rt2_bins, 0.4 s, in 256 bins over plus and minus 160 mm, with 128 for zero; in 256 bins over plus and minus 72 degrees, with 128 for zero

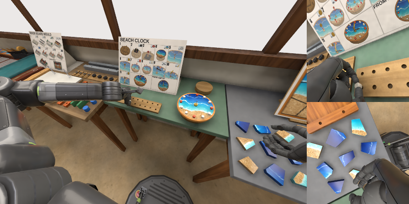R 435 -270 900, 71 34 -61, -55 -26 -79, 20, tips 15 30 125, 21 65 125, 4 65 125, -13 65 121, -27 67 109. L 469 337 800, 4 2 -100, -90 -43 -5, 2, tips 18 -34 106, 18 -58 107, 7 -45 64, -10 -41 58, -22 -41 52. Base. Camera 159 32 1251, 59 29 -75, 37 -93 -7

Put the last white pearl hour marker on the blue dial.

0 128 128 128 128 128 128 200 128 128 128 128 128 128 128 128 128 128 128 128 128 128 128 141 96 149 128 128 128 255 128 128 128 128 128 128 128 128 128 128 128 128 128 128 128 128 128 128
